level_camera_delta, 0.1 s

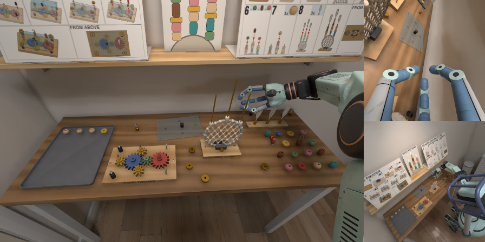R 254 377 535, -79 52 33, 14 -37 92, 25, tips 0 -20 146, 18 11 147, -18 10 146. Base. Head -3 42. Camera 518, 0 67 74, 100 0 0

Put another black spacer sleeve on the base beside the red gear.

R502511532495505504500t500500500i500500500m500500500 B500500500
